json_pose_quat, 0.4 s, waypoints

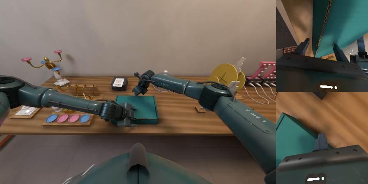R 609 12 63, 28 33 -90, 75 -66 0, 0. L 422 20 61, 39 -49 -78, 90 -1 45, 80. Base. Head 0 41. Camera 113 0 525, 75 0 -66, 0 -100 0
{"right": {"position": [0.609, 0.012, 0.063], "rotation": [0.092, -0.888, -0.403, -0.202], "gripper": 0.000}, "left": {"position": [0.422, 0.020, 0.061], "rotation": [0.328, 0.710, 0.623, -0.016], "gripper": 0.080}, "base": [0.000, 0.000, 0.000], "head": [0.001, 0.720]}

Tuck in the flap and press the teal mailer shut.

{"right": {"position": [0.612, 0.012, 0.074], "rotation": [0.092, -0.888, -0.404, -0.199], "gripper": 0.001}, "left": {"position": [0.420, 0.020, 0.075], "rotation": [0.326, 0.711, 0.623, -0.018], "gripper": 0.081}}
